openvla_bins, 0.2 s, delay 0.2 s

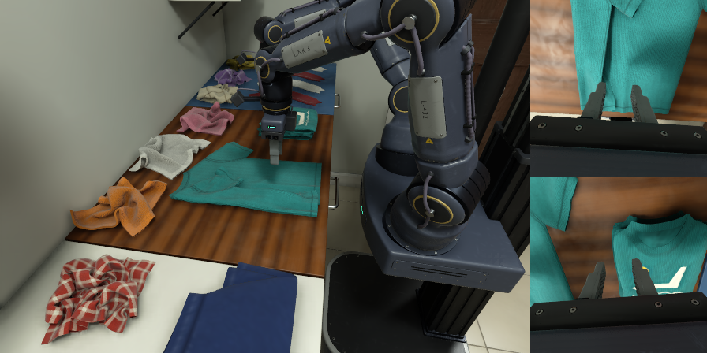R 18 -223 1016, 3 80 60, 20 -59 78, 36. L 27 -54 787, 2 79 61, 20 -60 77, 34. Base. Camera 1349, -3 -80 -61

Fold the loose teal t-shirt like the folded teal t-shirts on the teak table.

102 137 126 128 128 128 84 152 122 145 128 128 128 80 128 128 128
